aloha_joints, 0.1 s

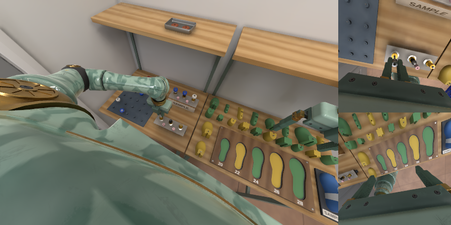R joints 98 55 -93 117 127 -108 96, 405 -242 292, 0 0 -100, 0 -100 0, 110. L joints 44 55 -70 122 88 -103 101, 331 241 96, 0 0 -100, 11 -99 0, 14. Torso joints 434. Base. Head 32 59. Camera 94 36 630, 43 27 -86, 54 -84 0
[0.763, 0.967, -1.217, 2.127, 1.535, -1.803, 1.767, 0.13, 1.707, 0.964, -1.629, 2.039, 2.221, -1.891, 1.680, 1.00, 0.434, 0.000, 0.000, 0.000, 0.566, 1.034]

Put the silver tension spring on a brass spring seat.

[0.751, 0.963, -1.218, 2.115, 1.517, -1.789, 1.757, 0.08, 1.707, 0.964, -1.629, 2.038, 2.221, -1.891, 1.680, 1.00, 0.434, 0.000, 0.000, 0.000, 0.566, 1.034]
